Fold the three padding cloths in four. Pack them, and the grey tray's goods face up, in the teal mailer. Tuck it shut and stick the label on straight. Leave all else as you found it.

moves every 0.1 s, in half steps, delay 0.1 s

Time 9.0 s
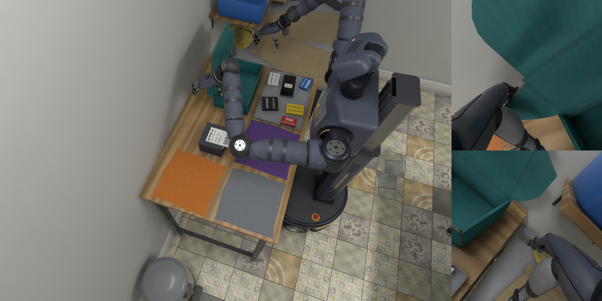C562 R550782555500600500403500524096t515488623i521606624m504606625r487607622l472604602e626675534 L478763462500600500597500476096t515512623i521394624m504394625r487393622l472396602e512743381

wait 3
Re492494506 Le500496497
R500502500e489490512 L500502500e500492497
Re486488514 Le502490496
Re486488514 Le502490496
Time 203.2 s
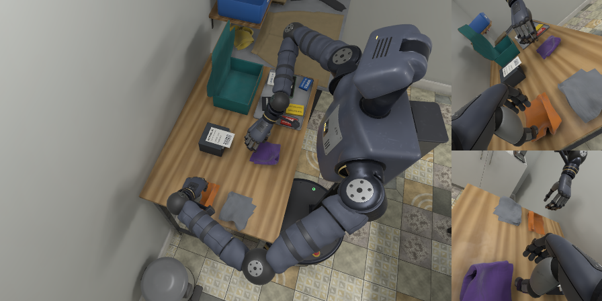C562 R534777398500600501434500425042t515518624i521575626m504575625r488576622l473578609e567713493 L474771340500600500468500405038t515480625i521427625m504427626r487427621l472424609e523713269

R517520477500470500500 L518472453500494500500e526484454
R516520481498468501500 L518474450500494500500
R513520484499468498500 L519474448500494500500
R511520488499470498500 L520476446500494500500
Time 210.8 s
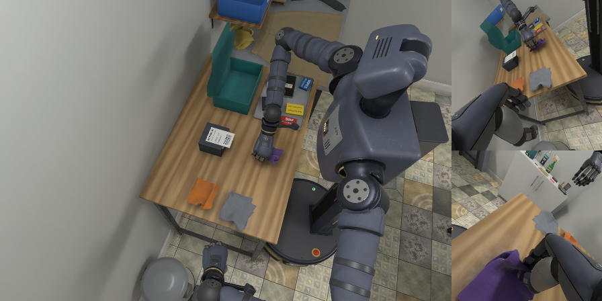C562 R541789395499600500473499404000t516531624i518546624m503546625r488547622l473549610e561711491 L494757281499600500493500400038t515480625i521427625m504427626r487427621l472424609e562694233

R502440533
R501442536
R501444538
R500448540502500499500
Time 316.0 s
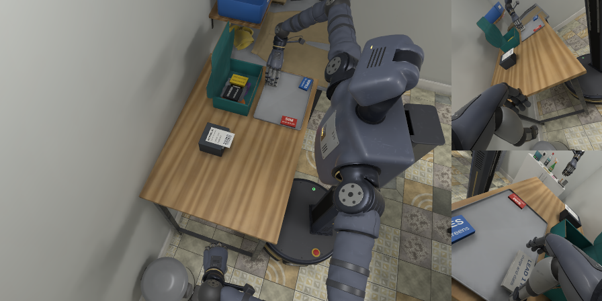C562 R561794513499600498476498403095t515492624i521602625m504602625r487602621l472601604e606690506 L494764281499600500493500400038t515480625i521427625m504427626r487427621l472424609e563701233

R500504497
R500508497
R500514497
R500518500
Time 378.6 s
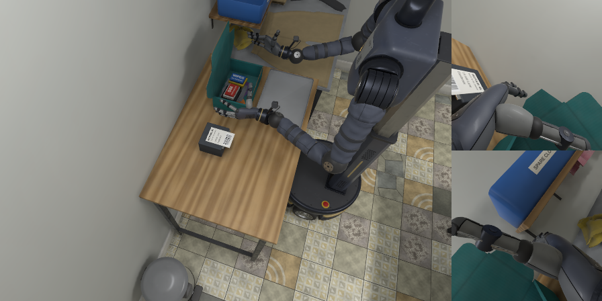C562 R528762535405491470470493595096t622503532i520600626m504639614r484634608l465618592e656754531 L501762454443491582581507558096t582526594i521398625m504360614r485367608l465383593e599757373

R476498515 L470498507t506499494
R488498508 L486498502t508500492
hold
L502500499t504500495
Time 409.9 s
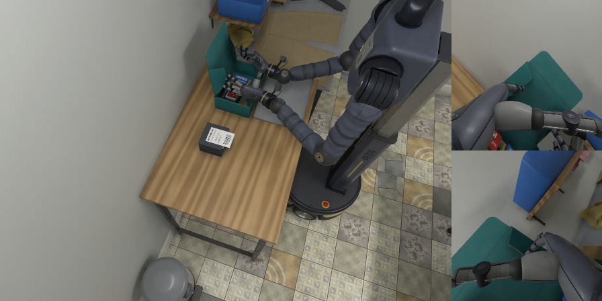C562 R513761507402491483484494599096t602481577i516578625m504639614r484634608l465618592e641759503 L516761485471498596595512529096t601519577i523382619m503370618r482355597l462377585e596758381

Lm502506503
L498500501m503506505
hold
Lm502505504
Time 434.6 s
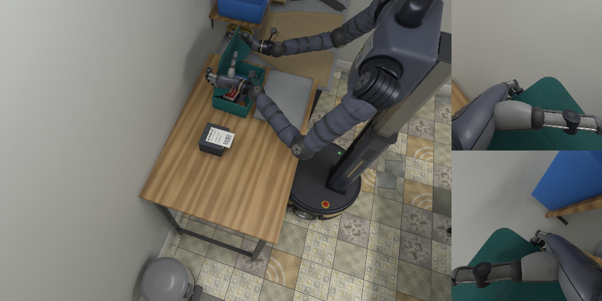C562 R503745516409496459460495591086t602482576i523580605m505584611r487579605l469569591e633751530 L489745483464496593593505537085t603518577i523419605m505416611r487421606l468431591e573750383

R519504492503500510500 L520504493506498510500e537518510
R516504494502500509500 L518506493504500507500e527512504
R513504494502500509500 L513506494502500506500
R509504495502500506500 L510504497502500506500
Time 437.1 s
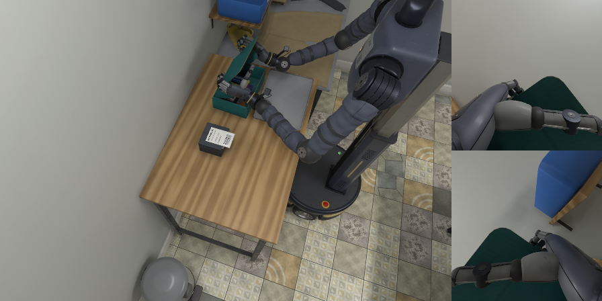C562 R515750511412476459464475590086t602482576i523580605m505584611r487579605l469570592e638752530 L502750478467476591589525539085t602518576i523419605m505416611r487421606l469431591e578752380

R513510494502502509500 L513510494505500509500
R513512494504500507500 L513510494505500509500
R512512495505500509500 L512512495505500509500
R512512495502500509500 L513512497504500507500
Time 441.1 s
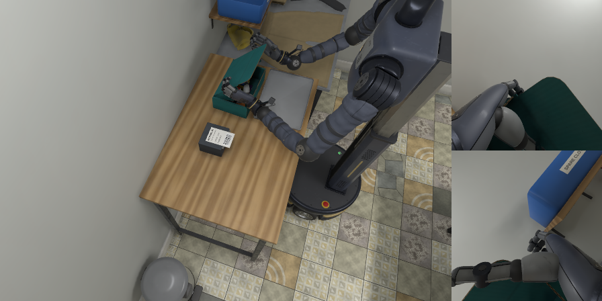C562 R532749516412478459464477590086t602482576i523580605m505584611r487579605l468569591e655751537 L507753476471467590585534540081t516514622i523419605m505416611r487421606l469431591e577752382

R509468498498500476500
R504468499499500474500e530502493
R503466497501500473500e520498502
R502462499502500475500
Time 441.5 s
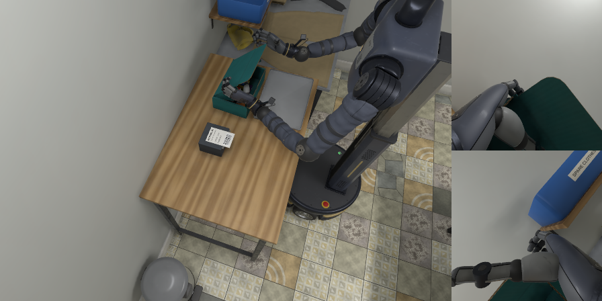C562 R533742516409497459460486590086t602482576i523580605m505584611r487579605l468569591e662751536 L507753476471467590585534540081t516514622i523419605m505416611r487421606l469431591e577751382

R500462497501500476500
R500464497499500474500
R499464496501500473500
R498462494501500473500
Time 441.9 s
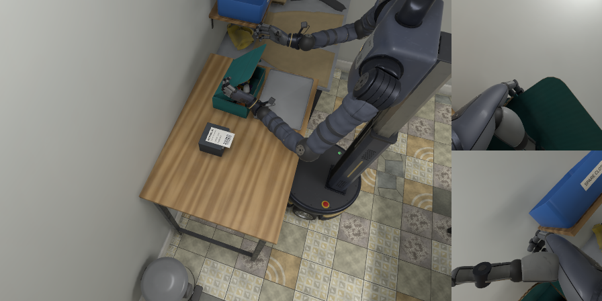C562 R533734515410514459458493591086t602482576i523580605m505584611r487579605l468569591e658745546 L507753476471467590585534540081t516514622i523419605m505416611r487421606l469431591e577752382

R498462491501500473500
R498466491501500476500
R498474491500500482500
R498480494501500489500e468472527
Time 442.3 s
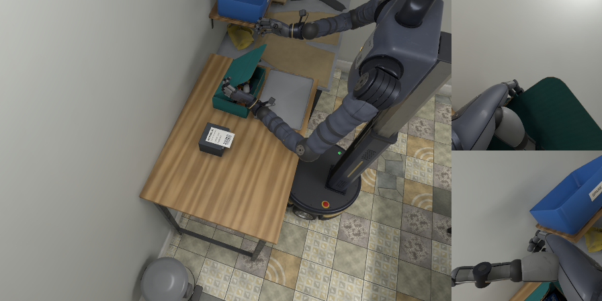C562 R533728513413527459458500591086t602482576i523580605m505584611r487579605l468569591e649739553 L507753476471467590585534540081t516514622i523419605m505416611r487421606l469431591e577752382

R500488497500500494500e478472527
hold
R500500500
hold
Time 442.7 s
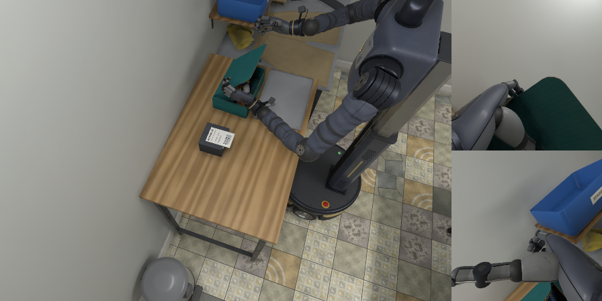C562 R533727513413529460458501591086t602482576i523580605m505584611r487579605l468569591e646736556 L507753476471467590585534540081t516514622i523419605m505416611r487421606l469431591e577752382

Rl499499500
Rt497499505i499501504
Rt479497523i499507513m500504504r500502503l500500501
Rt448498538i499521517m500508508r500509510l501506507
Rt426502536i498519514m499515511r500519514l502518513
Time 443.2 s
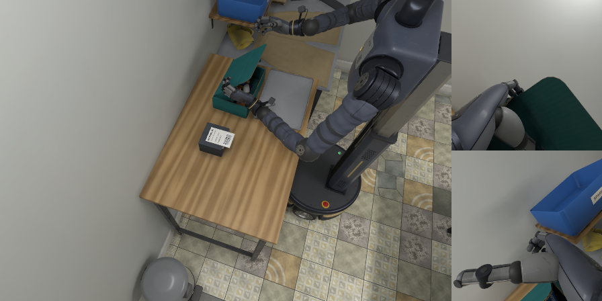C562 R533727513413529460458501591096t566479609i522597622m505591618r487586613l468573597e646736556 L507753476471467590585534540081t516514622i523419605m505416611r487421606l469431591e577752382

Rt436507522i499513506m499514509r501523511l501530510
Rt463508508i499502502r501514505l503526503
Ri500502500m500506502l503514498
Rm500504501r500503501l503503499
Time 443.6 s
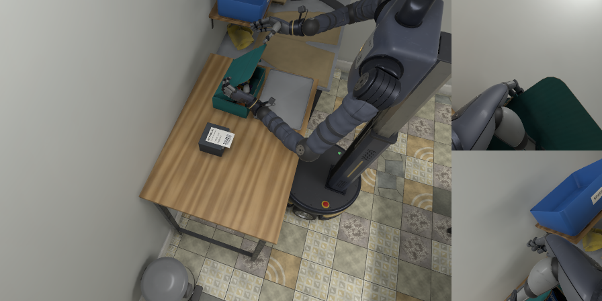C562 R533727513413529460458501591096t516487623i521604625m504603625r488604621l471602603e646736556 L507753476471467590585534540081t516514622i523419605m505416611r487421606l469431591e577752382

Rl501501499
R500498500r500502500l500501499
R496490498500498503500
R489478493501496510500l501500501
R484464487501492517500
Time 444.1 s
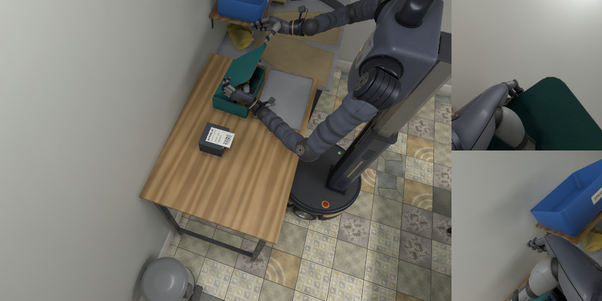C562 R532725513413526458457499590096t515488623i521604625m504606625r488607621l472603602e646736556 L507753476471467590585534540081t516514622i523419605m505416611r487421606l469431591e577752382

R480450480502488524500e484496500
R478438474502486530500l500501500e480494501
R477430467503482534500l499502499e476496499
R481420459507478539500e472496498
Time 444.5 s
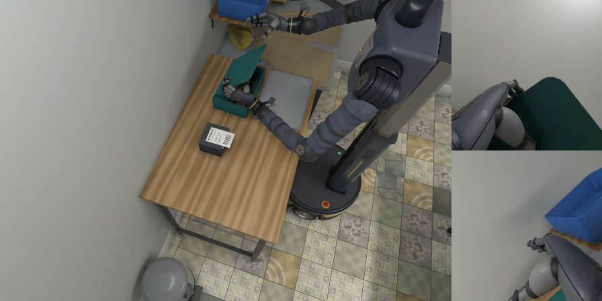C562 R528713508413511451450489586096t515488623i521604625m504606625r488607621l472604603e641735556 L507753476471467590585534540081t516514622i523419605m505416611r487421606l469431591e577751382

R487414448511472541500e469494497
R494414437514466541500e466492497
R500420426518462540500e463490497
R510428418522460539500e459488495
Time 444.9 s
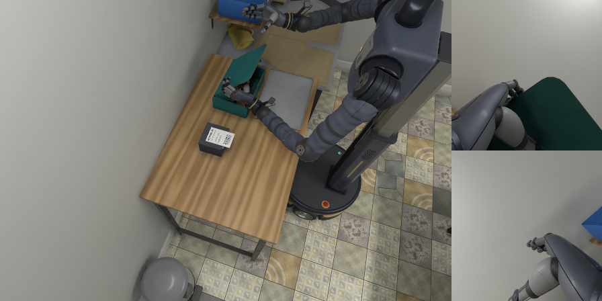C562 R526692493429491430438462568096t515488623i521604625m504606625r488607621l472604603e634733555 L507753476471467590585534540081t516514622i523419605m505416611r487421606l469431591e577752382

R516442410527456535500e459486495
R520460407533454530500e456484495
R523480407541454523500e455482493
R524502411548456517500e455480493
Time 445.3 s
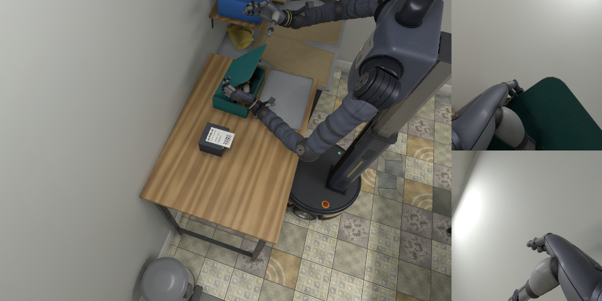C562 R530684475454496412432437539096t515488623i521604625m504606625r488607621l472604603e624730554 L507753476471467590585534540081t516514622i523419605m505416611r487421606l469431591e577752382

R521522419553458510500
R513544434559464502500e455472493
R504558452563472497500e455468493
R494568471565480490500e455468493
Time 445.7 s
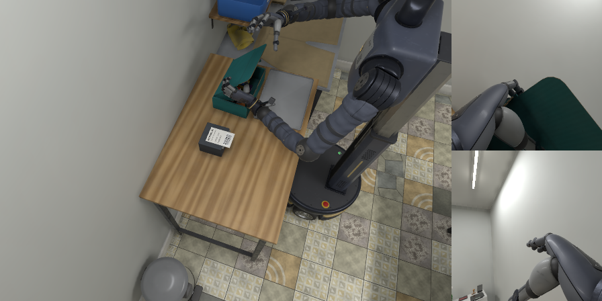C562 R534693458482538409431429484096t515488623i521604625m504606625r488607621l472604603e615724553 L507753476471467590585534540081t516514622i523419605m505416611r487421606l469431591e577751382

R484574490565488487500e457468492
R477572509565498484500e458464494
R471568527564506483500e462464493
R467558544561514482500e464466491
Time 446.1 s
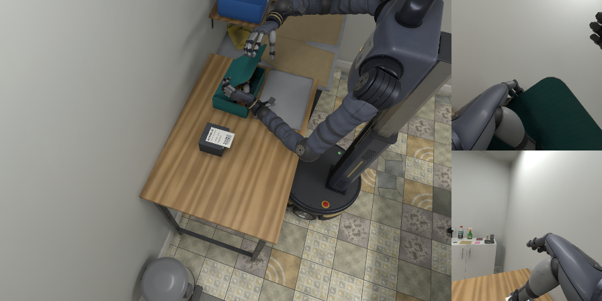C562 R531709459492573432426450456096t515488623i521604625m504606625r488607621l472604603e606717551 L507753476471467590585534540081t516514622i523419605m505416611r487421606l469431591e577752382

R466548555557520481500e467466492
R465536561551524483500e469468492
R468524564546528487500e472466492
R472514566542528488500e477472491
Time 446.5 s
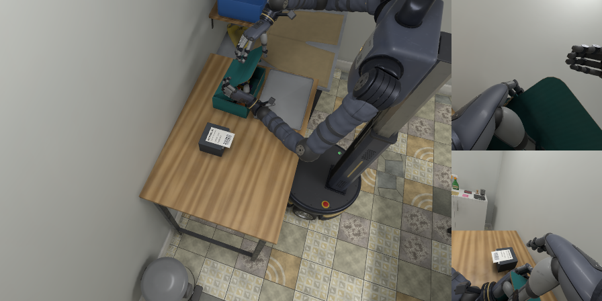C562 R523720474496595471412483456096t515488623i521604625m504606625r488607621l472604603e599710550 L507753476471467590585534540081t516514622i523419605m505416611r487421606l469431591e577752382

R478506561536528490500e479476491
R481500552530526493500e484480493
R486498546525522495500e486484493
R489494536519518497500
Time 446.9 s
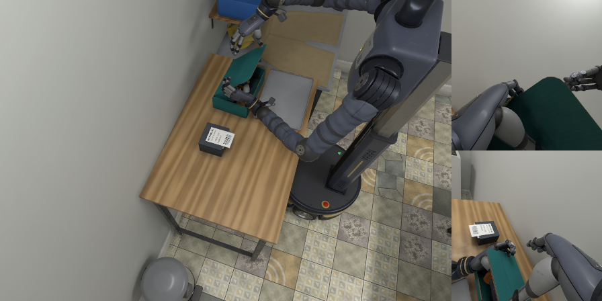C562 R519720486499600492405496470096t515488623i521604625m504606625r488607621l472604603e596706548 L507753476471467590585534540081t516514622i523419605m505416611r487421606l469431591e577752382

R494496526513514497500
R496496517507508499500
hold
hold
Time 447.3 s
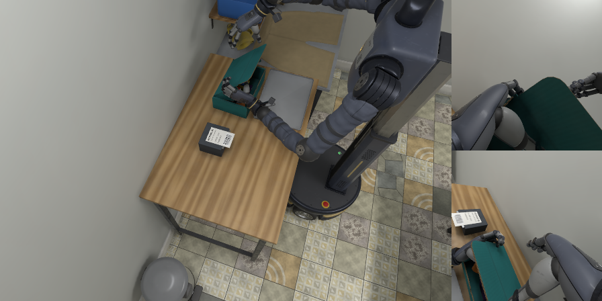C562 R518720491500600500402500478096t515488623i521604625m504606625r488607621l472604603e595704548 L507753476471467590585534540081t516514622i523419605m505416611r487421606l469431591e577752382

R502500499502500499500
hold
Rt500502501i500498501m500498500r500497500l500498501
R500504500500504500500t500510502i500489501m500489500r500489500l500491504
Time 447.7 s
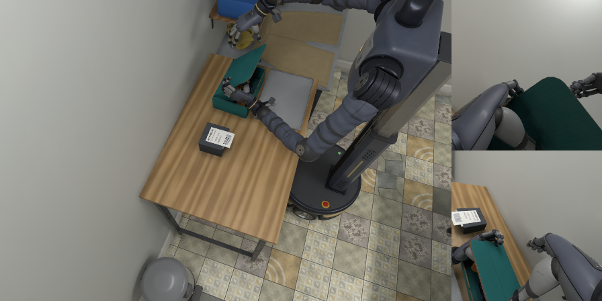C562 R518720491500600500402500478096t515488623i521604625m504606625r488607621l472604603e594704548 L507753476471467590585534540081t516514622i523419605m505416611r487421606l469431591e577752382

R500506500498508501500t500511501i500489500m500488500r500488500l500490505
R499512498498512501500t500513501i500490500m500488500r500488500l500495502
R499516498500516500500i500498499m500495500r500495500l500498501
R499522496500522500500i500497500m500496500r500496500
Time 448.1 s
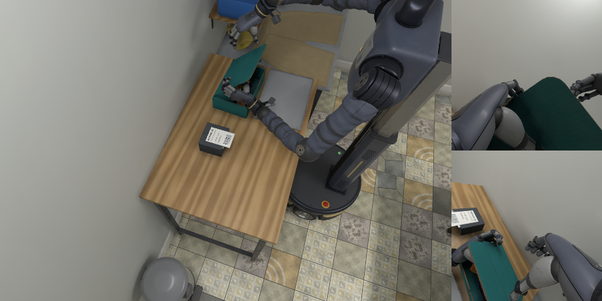C562 R518722491500600500401500486073t515503626i521591626m504592625r488592621l473591608e594705547 L507753476471467590585534540081t516514622i523419605m505416611r487421606l469431591e577752382

R499522496500526500500t500498499i500499500m500499500
R499524496500526500500t500504500i500493500m500495499
R499524496500526500500t500501499i500499500m500499500
R497526497502526499500t500507500i500497500m500498500
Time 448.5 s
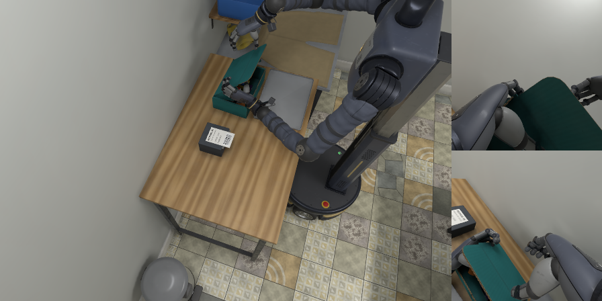C562 R517727490500600500400500506067t515506625i521586625m504588625r488590621l473592608e594708544 L507753476471467590585534540081t516514622i523419605m505416611r487421606l469431591e577752382

R497524497500526500500t500499499i500503500m500501500
R499526496500526500500
R499526496500526500500m500501500
R497522497500524500500
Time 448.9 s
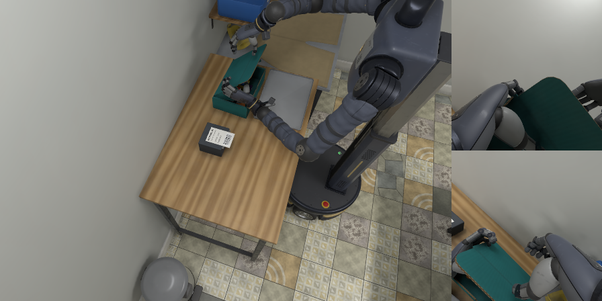C562 R517732489500600500403500523069t515505624i521589625m504589625r488590621l473592608e592711540 L507753476471467590585534540081t516514622i523419605m505416611r487421606l469431591e577752382

R499518498500522500500
R499516498502516499500
R500512497502512499500
R500506500
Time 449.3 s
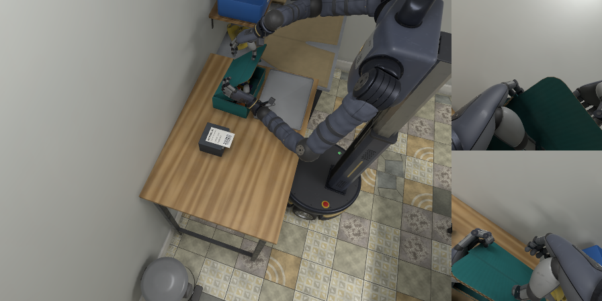C562 R516736489501600500407500538070t515505624i521589625m504589625r488590621l473592608e591713537 L507753476471467590585534540081t516514622i523419605m505416611r487421606l469431591e577752382

hold
R500500500
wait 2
R502500499
R503504497
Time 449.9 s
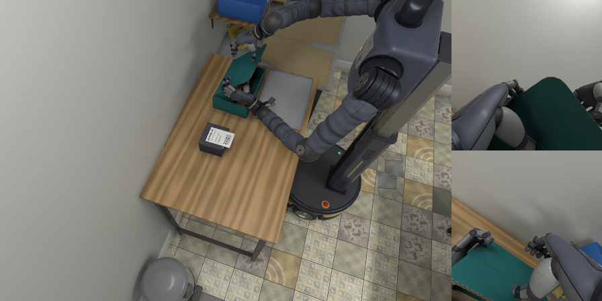C562 R517737489501600500408500538070t515505624i521589625m504589625r488590621l473592608e591713537 L507753476471467590585534540081t516514622i523419605m505416611r487421606l469431591e577752382

R507508496
R510510497498500501500
R513510497
R513512497
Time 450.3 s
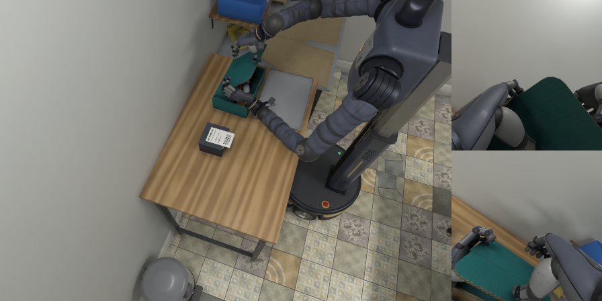C562 R518738488500600499408500538069t515505624i521589625m504589625r488590621l473592608e592715537 L507753476471467590585534540081t516514622i523419605m505416611r487421606l468431591e577752382

R513514494
R515516493
R516516494501500502500t500499500
R515516496t500498501
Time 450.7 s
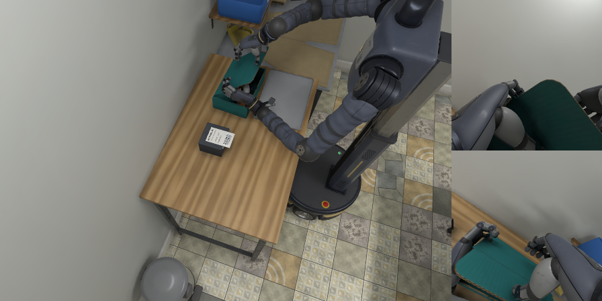C562 R521741487500600500408500538069t515506624i521589625m504589625r488590621l473592608e594717537 L507754476471467590585534540081t516514622i523419605m505416611r487421606l468431591e577752382

R512514495500500500500
Lt500499500
R503504500t500497500 Lt501495502
hold
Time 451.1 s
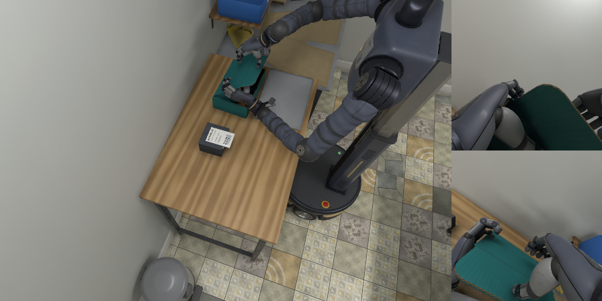C562 R523743486500600500408500538068t515506625i521589625m504589625r488590621l473592608e595718537 L507754476471467590585534540083t514516622i523419605m505416611r487421606l468431591e577752382

R500500500 L500500500500500500500t502496501
R502502499t500496499
R504504499 Lt503496501
R509510498
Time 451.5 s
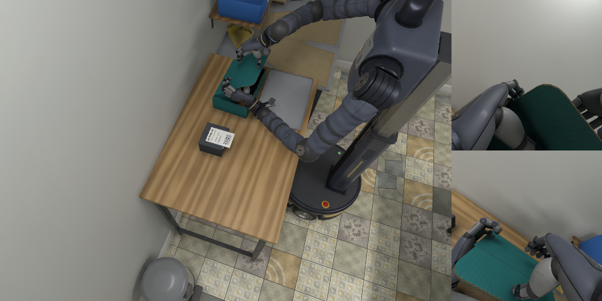C562 R523743486500600500408500538069t515506625i521589625m504589625r488590621l473592608e595718537 L507754476472467590585535539082t515515622i523419605m505416611r487421606l468431591e577751381

R510514497
R510516497t499495499
R512520495502500499500
R512522495t499494499 Lt502496501
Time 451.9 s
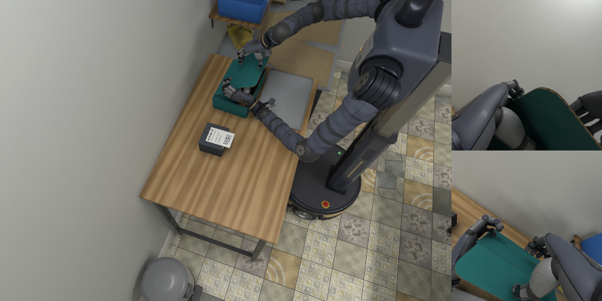C562 R525747485500600500408500538068t515507624i521589625m504589625r488590621l473592608e596720537 L507754476472468590585535539083t515516622i523419605m505416611r487421606l468431591e577751381

R510524497t499493500
R509526498 Lt503496501
R509526498t499492500
R507526499 Lt504496501
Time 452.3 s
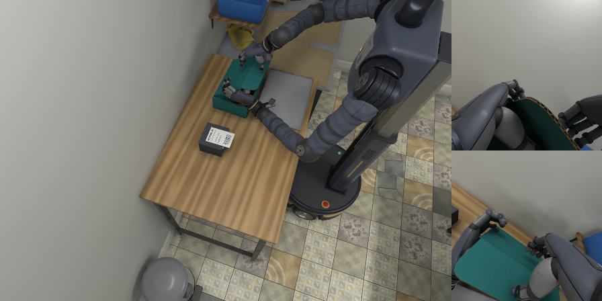C562 R526751485500600500408501538070t515504624i521589625m504589625r488590621l473592608e598722537 L507754476472468590585535539083t515515621i523419605m505416611r487421606l468431591e577751381

R504526499
R503524500
R501522502
R500518503t500498500
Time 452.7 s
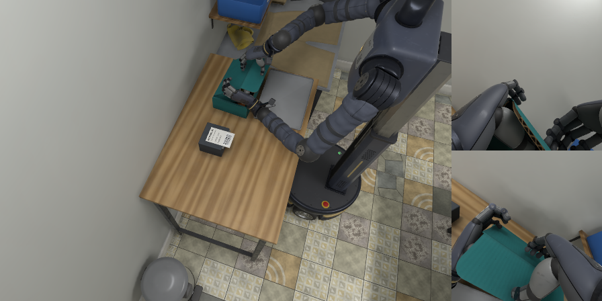C562 R527754484501600500408501538073t515501624i521589625m504589625r488590621l473592608e599724537 L507754476472468590585535539083t515515621i523419605m505416611r487421606l468431591e577751381

R498514501
Rt499500500
Rt500501500
R501504502t500502500
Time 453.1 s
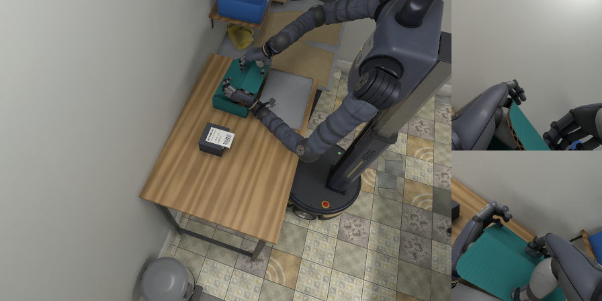C562 R527755484501600500408501538074t514501624i521589625m504589625r488590621l473592608e599724537 L507754476472468590585535539082t515515621i523419605m505416611r487421606l468431591e577751381

hold
Rt500503501
R500506503
R500506503503500503500t501503501
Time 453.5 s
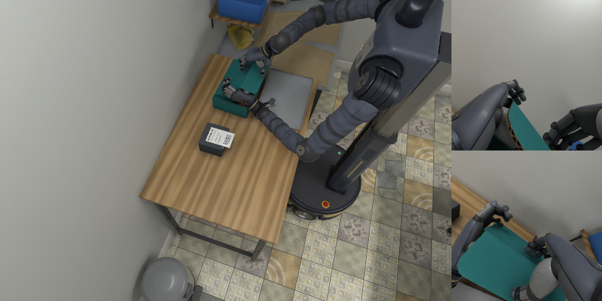C562 R527756484501600500408501538072t515503625i521589625m504589625r488590621l473592608e599724537 L507754476472468590585535539082t515515621i523419605m505416611r487421606l468431591e577751381

R498508501501500504500
R497508503501500504500t500503500
R497510503502500506500
R495510504
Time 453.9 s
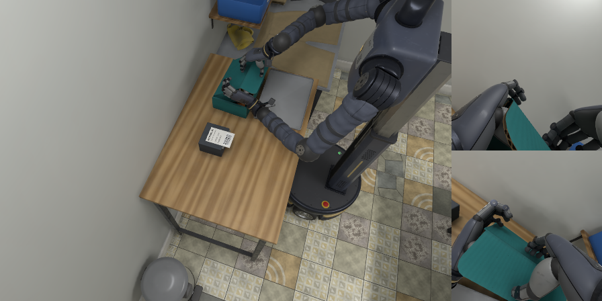C562 R526756484498600500407498538072t514502624i521589625m504589625r488590621l473592608e600725537 L507754476472467590585535539082t515515622i523419605m505416611r487421606l468431591e577751382

R495510504504500505500t501504500
R495510507504502505500t501505500
R495510504t501506500
R495510504501500504500t501507500 Lt504496501
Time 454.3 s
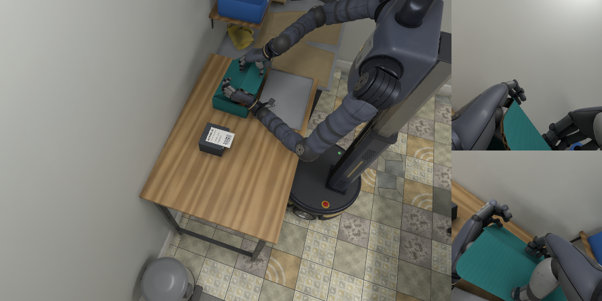C562 R525757485497600501408496538073t514501624i521589625m504589625r488590621l473592608e600725537 L507754476472466590585535540081t516514622i523419605m505416611r487421606l468431591e577751382

Rt502508501
Rt502508501 Lt504496501
Rt502508501 Lt504496502
Rt502508501
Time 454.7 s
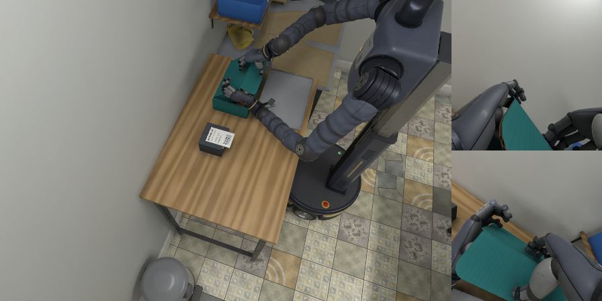C562 R525757485496600501407496538072t514503624i521589625m504589625r488590621l473592608e600725537 L507754476472466590585535540079t516512623i523419605m505416611r487421606l468431591e577751382

Rt503509501
Lt503496501
hold
hold
Rt503509500 L500502500
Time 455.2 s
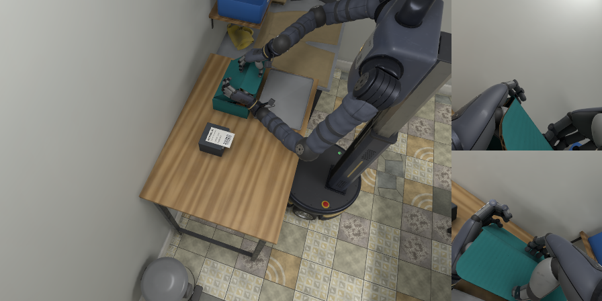C562 R525757485496600501407496538071t514503624i521589625m504590625r488590621l473592608e600725537 L507754476472466590585535540079t516511623i523419605m505416611r487421606l468431591e577751382

L499504498
L499506498
L499508498
Ri500499500m500499501
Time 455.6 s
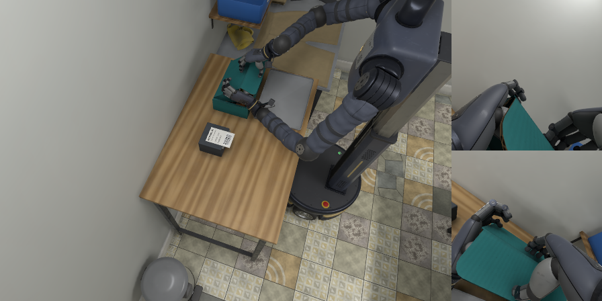C562 R525758485496600502407495538071t515504624i521590625m504590625r488590621l473592608e600725537 L507755476472466590585535540078t518511623i523419605m505416611r487421606l468431591e577751382

L497504500
Rt503508501m500498500 L497502500t500496501
Lt499496501
R498500501500500500500 L498500501500500500500t498496501
Lt498496501
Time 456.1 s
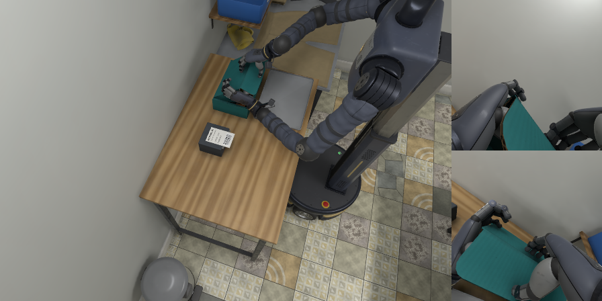C562 R525757485496600502407495537070t516505625i521589625m504590625r488590621l473592608e600725537 L507755476472466590585535540078t517510623i523419605m505416611r487421606l468431591e577751382

Lt498496501
Rt502507500 Lt498496501
Ri499499500
Lt499496501
Rt501506500m500497500 L496502495t501496501
Ri500498500 L495502488
